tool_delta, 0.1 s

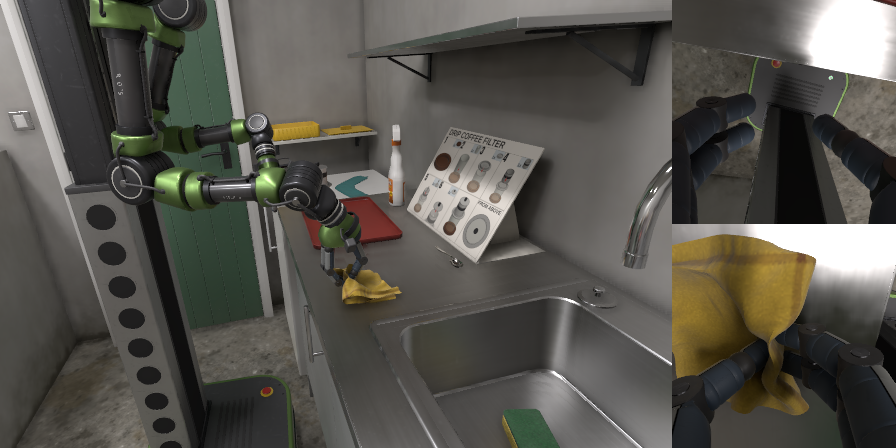R -11 421 742, 1 100 0, -94 0 -35, 0, tips 0 -14 144, 12 1 146, -12 1 146. L -221 370 1152, 0 100 0, 32 0 -95, 40, tips 0 29 146, 12 -28 147, -12 -28 147. Base. Camera 453, -2 36 93, 100 6 0

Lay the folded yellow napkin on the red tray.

R500491473t500508497i500494497m500493497 L500500500500500500501t500500500i500500500m500500500 B500500500
